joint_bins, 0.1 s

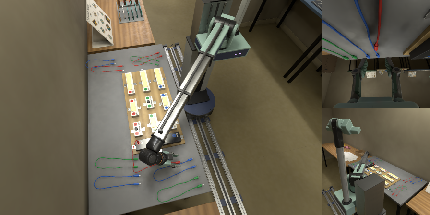R joints 43 83 274 267 35 -110 56, 794 -515 60, 5 69 -72, -100 8 0, 48. Torso joints 705. Base. Camera 1033 -663 1096, -50 12 -86, 22 98 0

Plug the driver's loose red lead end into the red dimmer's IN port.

128 127 128 128 128 130 129 61 128 128 128 128
